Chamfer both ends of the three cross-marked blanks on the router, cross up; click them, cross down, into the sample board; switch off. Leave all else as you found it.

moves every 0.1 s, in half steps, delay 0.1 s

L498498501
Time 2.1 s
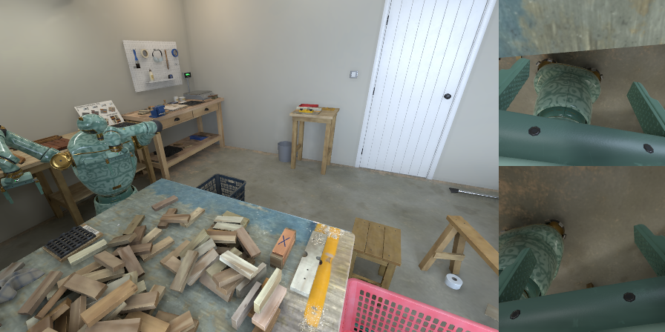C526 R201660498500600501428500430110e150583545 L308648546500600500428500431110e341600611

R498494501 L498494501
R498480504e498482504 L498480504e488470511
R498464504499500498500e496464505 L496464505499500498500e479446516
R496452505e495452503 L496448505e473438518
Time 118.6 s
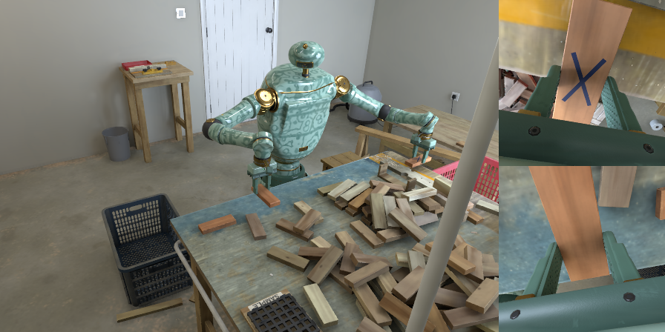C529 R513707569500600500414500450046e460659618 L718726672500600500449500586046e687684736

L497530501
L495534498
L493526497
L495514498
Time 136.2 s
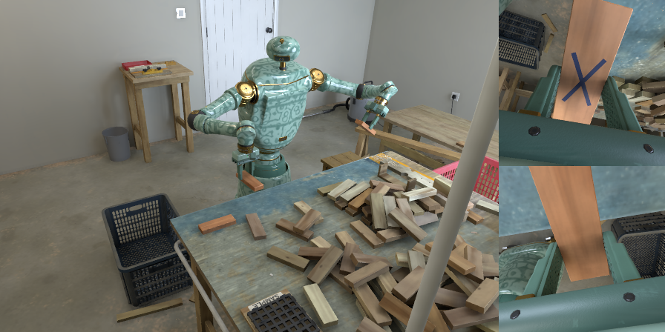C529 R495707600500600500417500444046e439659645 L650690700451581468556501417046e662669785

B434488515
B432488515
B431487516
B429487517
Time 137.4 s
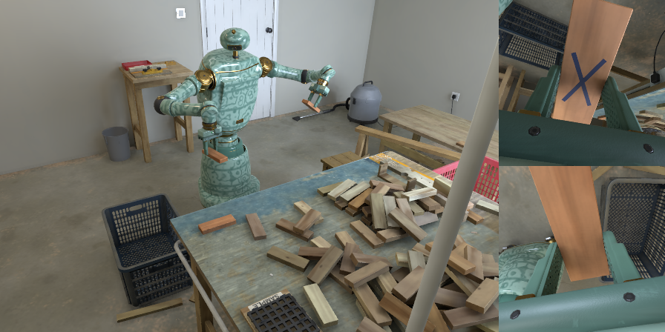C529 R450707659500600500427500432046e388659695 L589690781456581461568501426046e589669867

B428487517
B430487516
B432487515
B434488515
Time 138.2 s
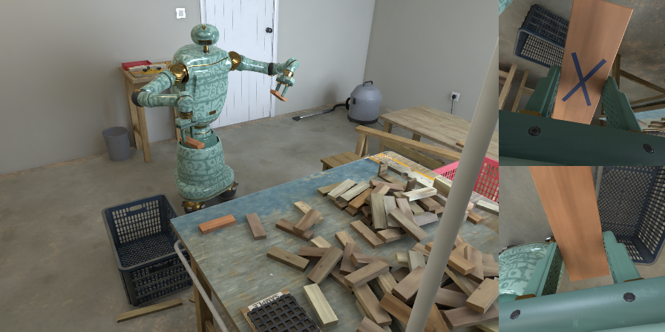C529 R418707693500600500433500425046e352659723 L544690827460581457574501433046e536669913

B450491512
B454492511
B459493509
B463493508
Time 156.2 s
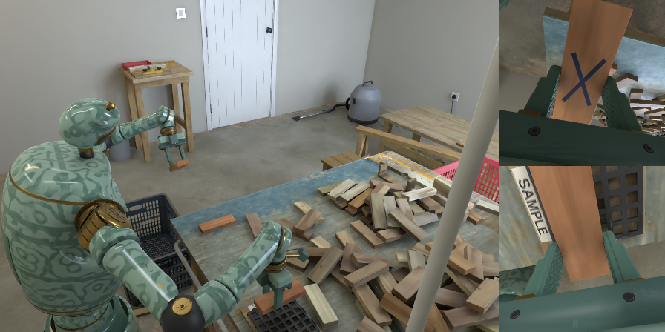C529 R516707430500600500551500414046e467659376 L426690590529581449586501551046e342669609

hold
hold
hold
hold
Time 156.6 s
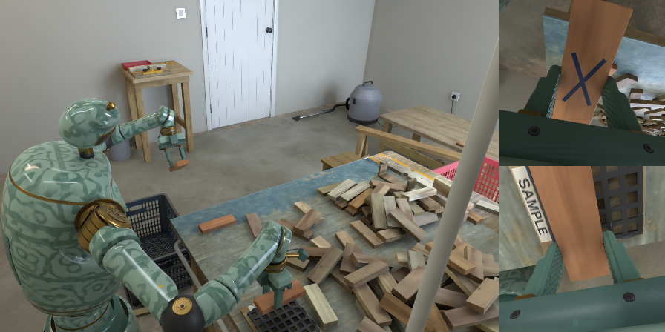C529 R516707430500600500551500414046e467659376 L426690590529581449586501551046e342669609

hold
hold
hold
hold
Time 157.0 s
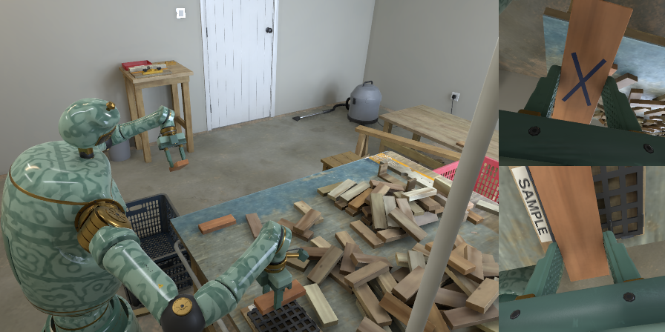C529 R516707430500600500551500414046e467659376 L426690590529581449586501551046e342669609

hold
hold
hold
hold
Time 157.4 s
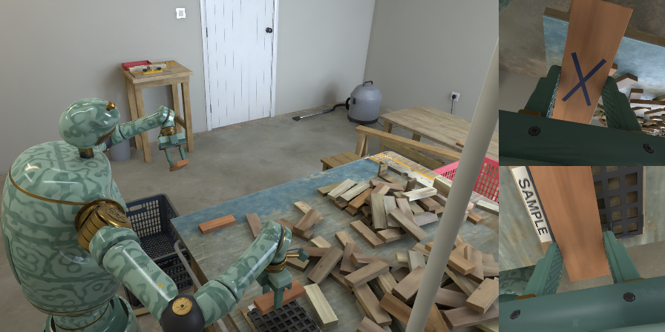C529 R516707430500600500551500414046e467659376 L426690590529581449586501551046e342669609

hold
hold
hold
hold
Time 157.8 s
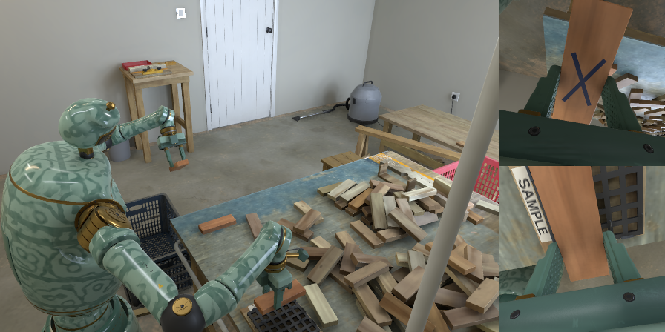C529 R516707430500600500551500414046e467659376 L426690590529581449586501551046e342669609

hold
hold
hold
hold
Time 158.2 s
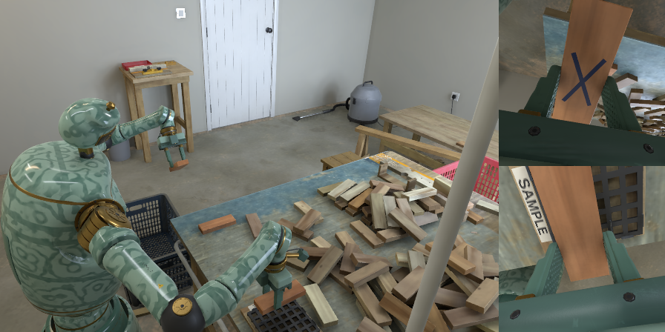C529 R516707430500600500551500414046e467659376 L426690590529581449586501551046e342669609

hold
hold
hold
hold
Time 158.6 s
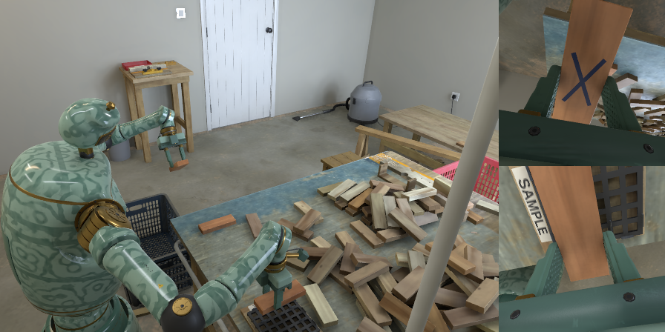C529 R516707430500600500551500414046e467659376 L426690590529581449586501551046e342669609

hold
hold
hold
hold
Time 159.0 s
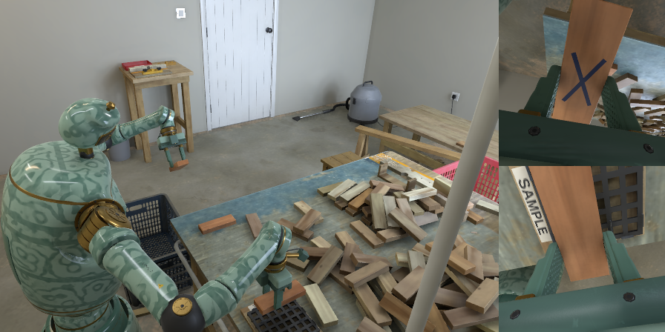C529 R516707430500600500551500414046e467659376 L426690590529581449586501551046e342669609

hold
hold
hold
hold
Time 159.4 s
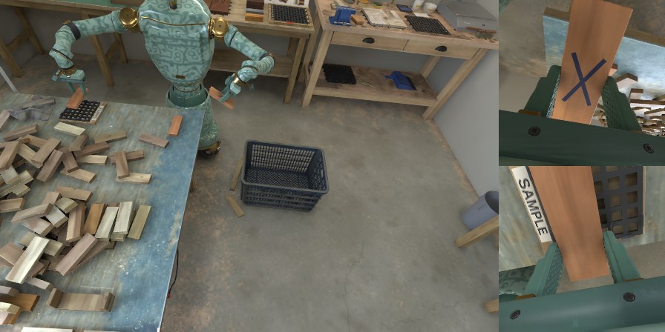C551 R304738541500600500400500501046e284690610 L488721534441581502498501400046e548699596

hold
hold
R502502502
R516516500
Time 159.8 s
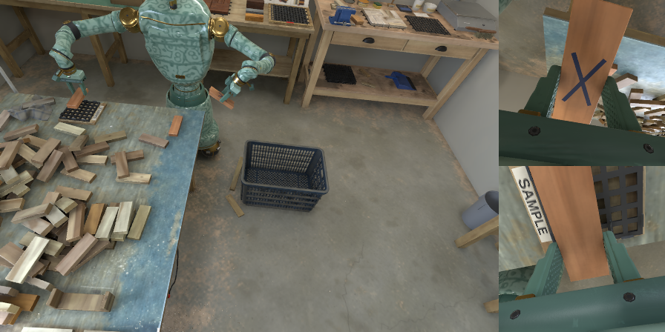C551 R304738541500600500400500501046e284690610 L488721534441581502498501400046e548699596

R530532498498502500500
R534546498
R532550500498502500500
R520546499
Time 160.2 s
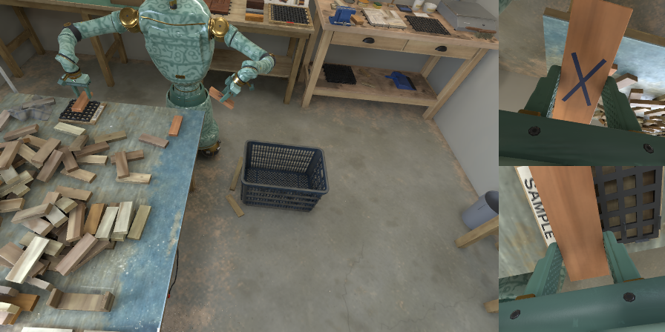C551 R309744541500600500400500502046e285693609 L488721534441581502498501400046e548699596

R508540501
R502522502
R500506502
hold
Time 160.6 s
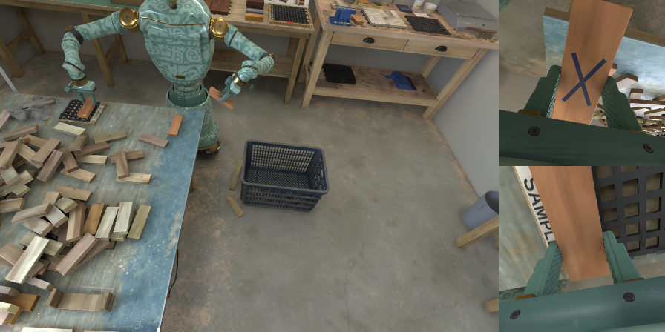C551 R312753541500600499400500503046e286696609 L488721534441581502498501400046e548699596

hold
R500498500
hold
hold
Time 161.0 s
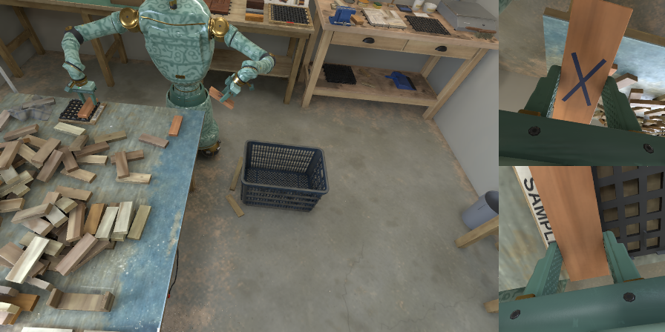C551 R312753541500600499400500503046e286696609 L488721534441581502498501400046e548699596

hold
hold
hold
hold
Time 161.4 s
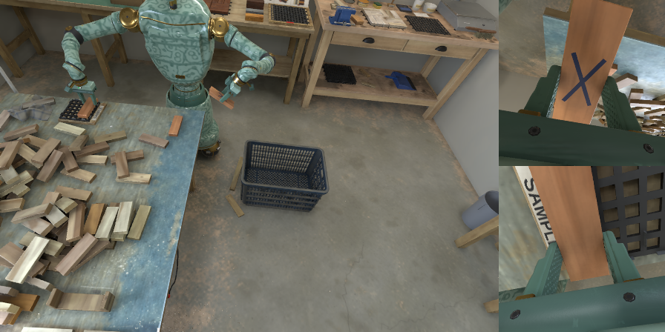C551 R312753541500600499400500503046e286696609 L488721534441581502498501400046e548699596

hold
hold
hold
R500500500500502500500
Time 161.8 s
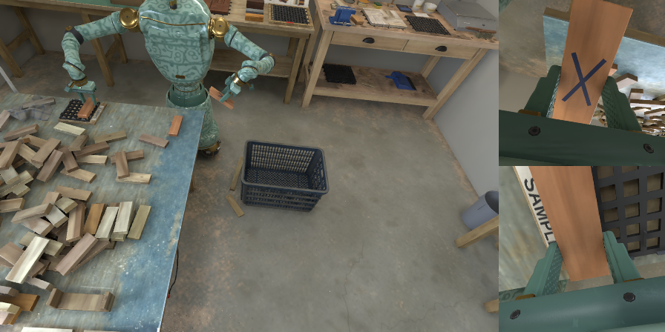C551 R312753541500600499400500503046e286696609 L488721534441581502498501400046e548699596

R498504500
R498508500
R500510500
R502508500
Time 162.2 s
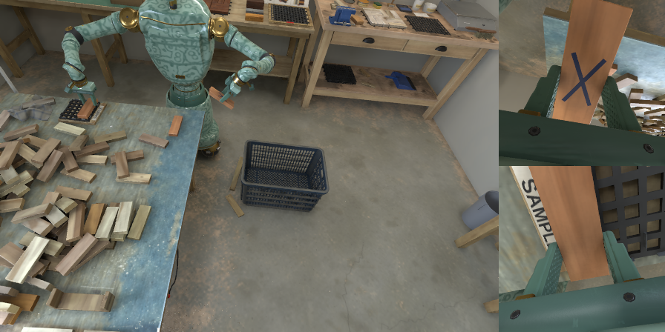C551 R312754541500600499400500504046e286696609 L488721534441581502498501400046e548699596

R500498502
hold
hold
hold
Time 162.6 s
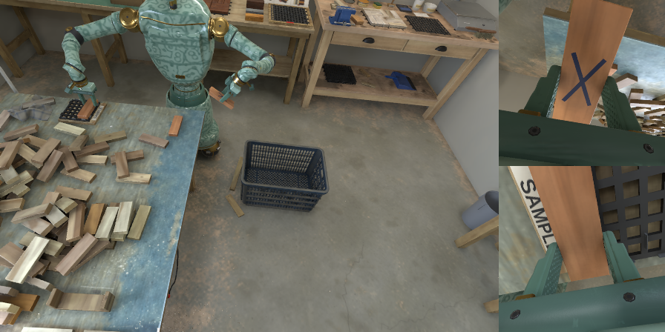C551 R312754541500600499400500504046e286697609 L488721533441581502498501400046e548699596

hold
hold
hold
hold
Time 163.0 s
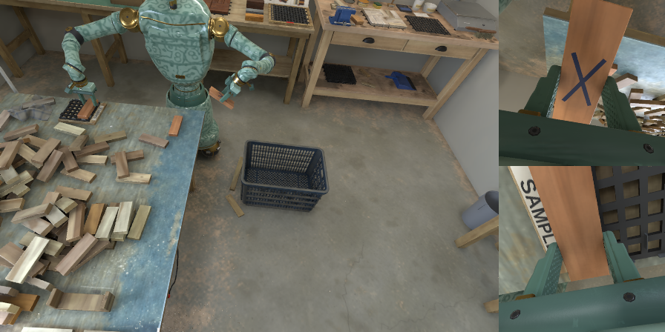C551 R312754541500600499400500504046e286697609 L488721534441581502498501400046e548699596

hold
hold
hold
hold
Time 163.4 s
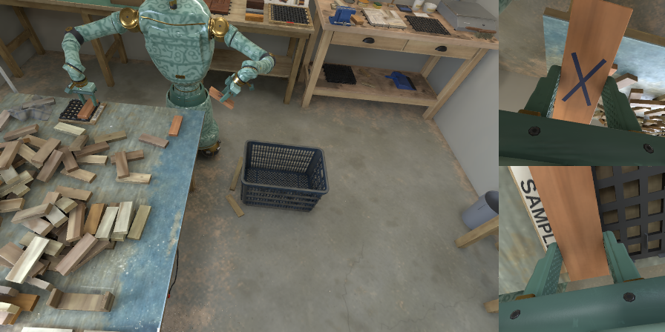C551 R312754541500600499400500504046e286697609 L488721534441581502498501400046e548699596

hold
hold
R502496500
R502492500
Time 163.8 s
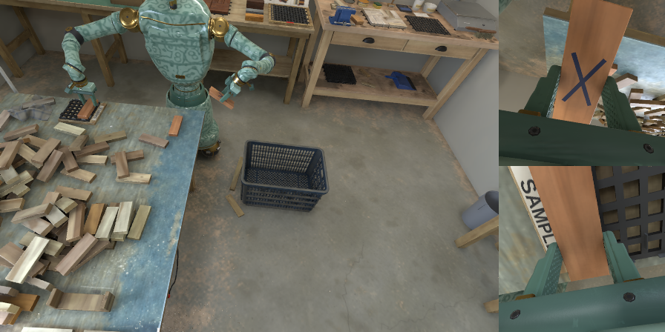C551 R312754541500600499400500504046e286697609 L488721534441581502498501400046e548699596

hold
R500500502502500500500
R500506502
R500508502
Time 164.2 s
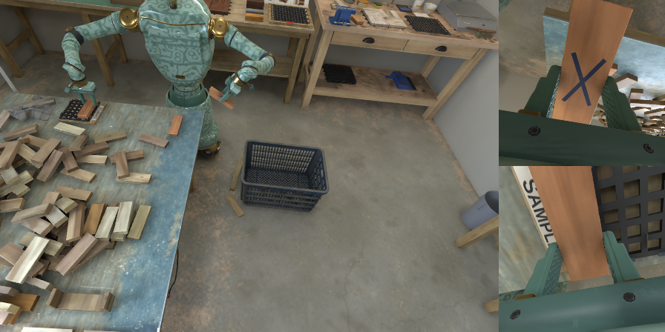C551 R312754541500600500400500504046e286697608 L488721534441581502498501400046e548699596

R498508502
R500506500
R500504500
hold
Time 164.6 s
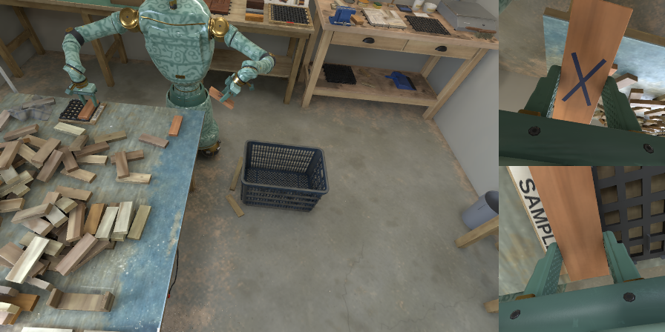C551 R312756541500600500400500504046e287697608 L488720534441581502498501400046e548699596

hold
R500502500500500500518
hold
hold
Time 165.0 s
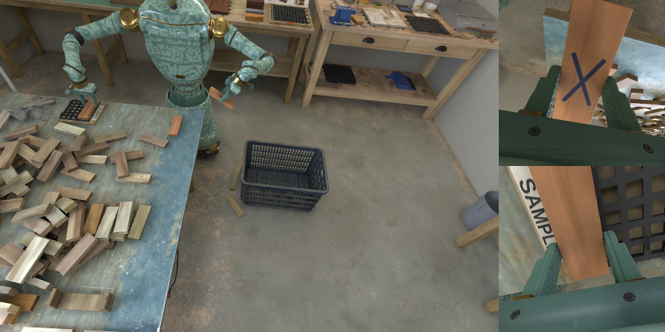C551 R312756541501600500400501504063e287697608 L488721534441581502498501400046e548699596

hold
hold
R500480502
R502456502
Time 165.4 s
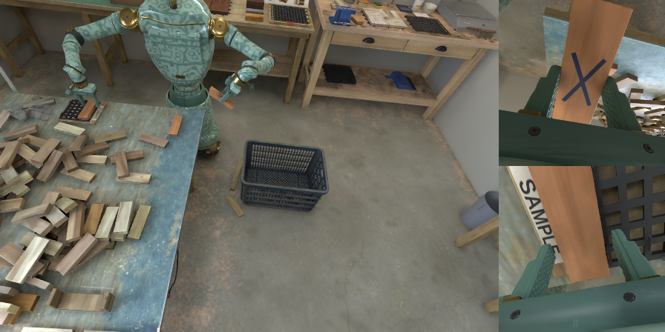C551 R312756540500600500400500504064e287698608 L488721534441581502498501400046e548699596

R530442496
R569444491500500500507
R603460487
R619478485
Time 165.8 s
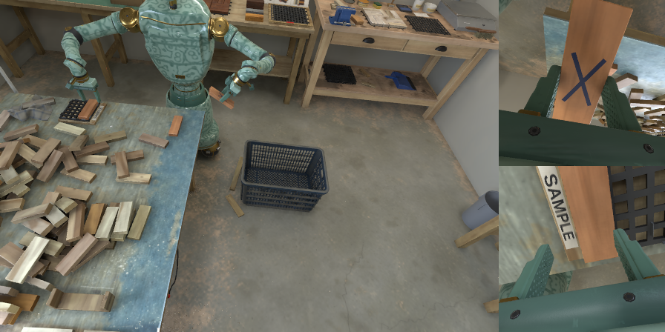C551 R319746540500600500400500504071e287696605 L488720534441581502498501400046e548699596

R629490483
R635496483
R637498484
R639500484500498498500e576518414
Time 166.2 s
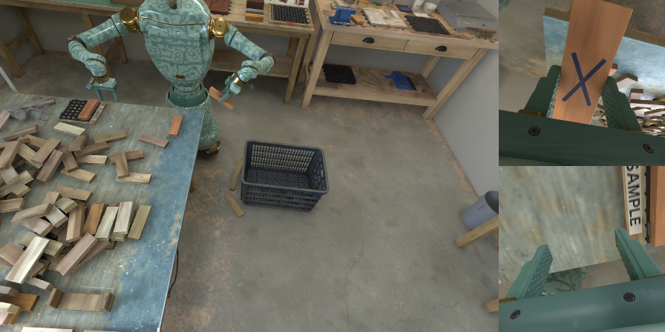C551 R346743537500600500400500504071e297700588 L488721534441581502498501400046e548699596

R637502482e586516416
R637504482e593512420
R637504484e600508427
R637504484e608504434
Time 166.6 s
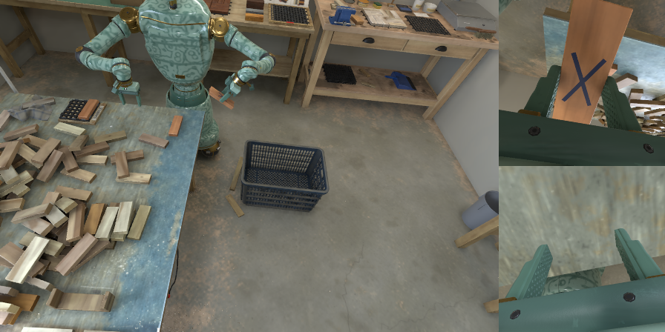C551 R375743534500600500400500503071e315702571 L488721534441581502498501400046e548699596

R637502484e614502445
R637504482e621504454
R631506483e621504466
R625508484e618504479
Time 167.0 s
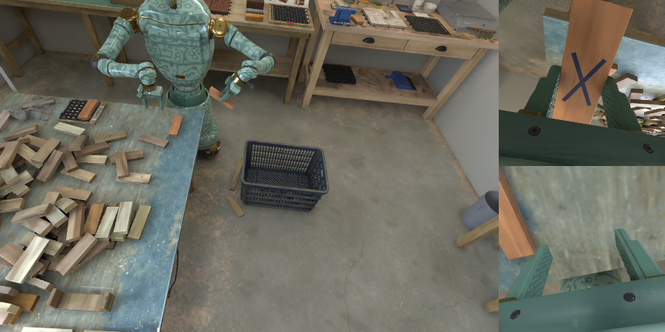C551 R404744531500600501400500503071e339702559 L488721534441581502498501400046e548699596

R607514488498500498500e606508491
R588524491e589514501
R552536493e555524507
R520544497e522532511
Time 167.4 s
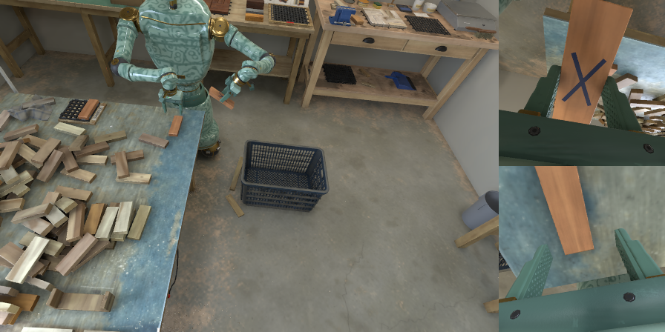C551 R428747529499600501400499503071e362703556 L488721534441581502498501400046e548699596

R500534500
hold
hold
hold
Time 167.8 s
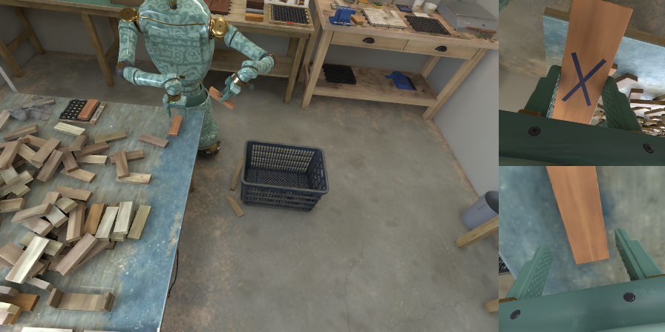C551 R430754528500600500400500503071e365708558 L488721533441581502498501400046e548699596

R500500500
hold
hold
hold
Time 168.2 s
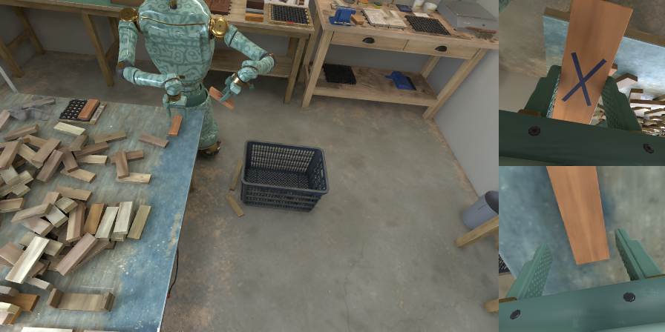C551 R430754528500600500400500503071e365708558 L488721534441581502498501400046e548699596

hold
hold
hold
hold
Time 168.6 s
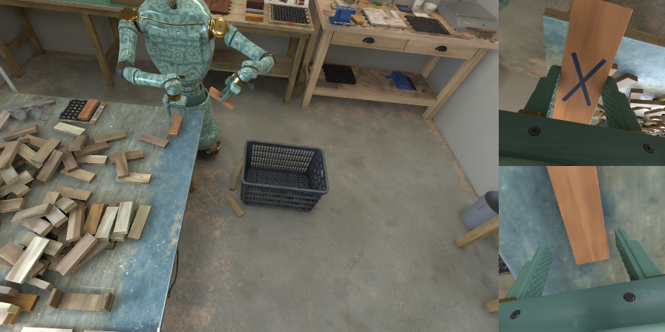C551 R430754528500600500400500503071e365708558 L488721534441581502498501400046e548699596

hold
hold
hold
hold
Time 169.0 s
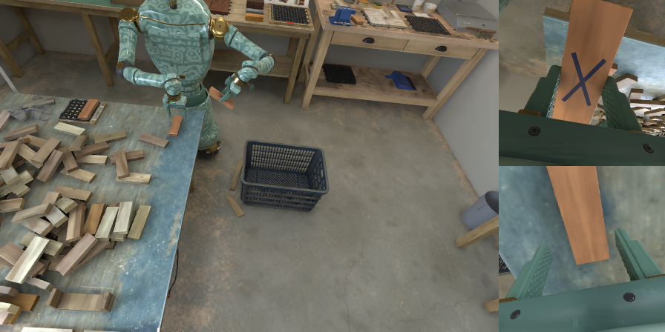C551 R430754528500600500400500503071e365708558 L488721534441581502498501400046e548699596

hold
hold
hold
hold
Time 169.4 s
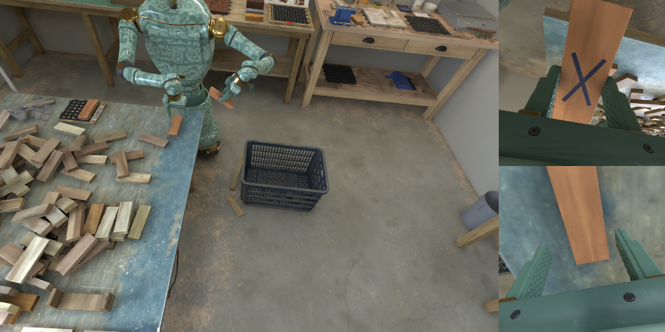C551 R430754528500600500400500503071e365708558 L488721534441581502498501400046e548699596

hold
hold
hold
hold
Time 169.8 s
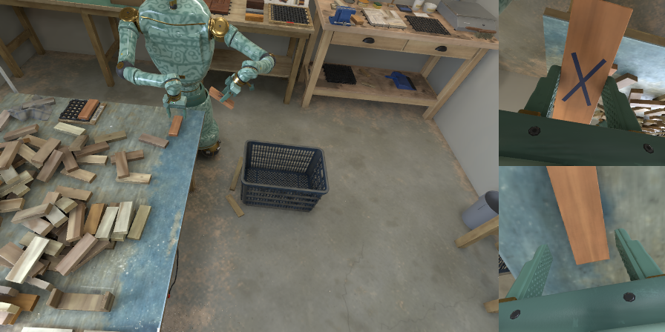C551 R430754528500600500400500503071e365708558 L488721534441581502498501400046e548699596

hold
hold
hold
hold
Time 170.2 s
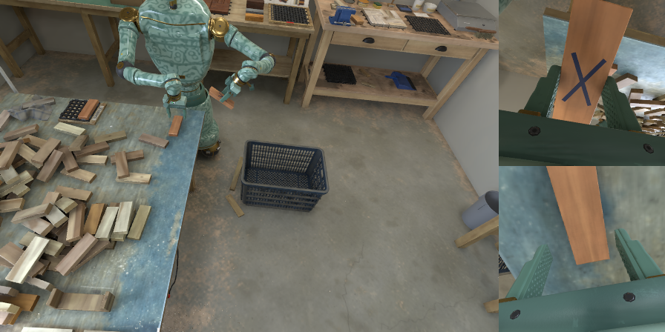C551 R430754528500600500400500503071e365708558 L488721534441581502498501400046e548699596

hold
hold
hold
hold
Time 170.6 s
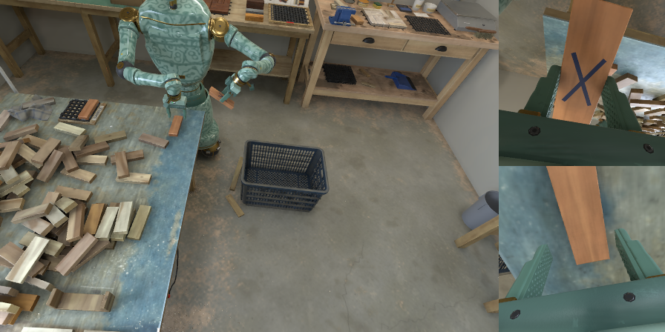C551 R430754528500600500400500503071e365708558 L488721534441581502498501400046e548699596

hold
hold
hold
hold
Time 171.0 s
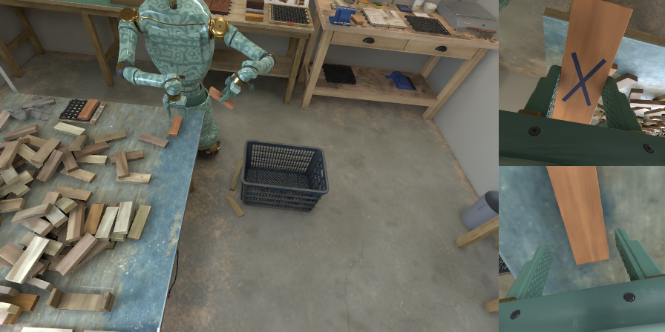C551 R430754528500600500400500503071e365708558 L488721534441581502498501400046e548699596

hold
hold
hold
hold
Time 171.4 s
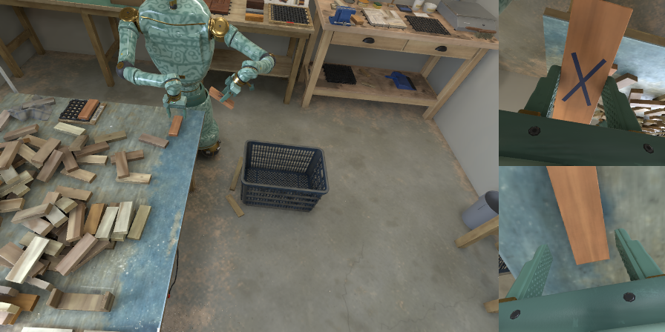C551 R430754528500600500400500503071e365708558 L488721534441581502498501400046e548699596

hold
hold
hold
hold
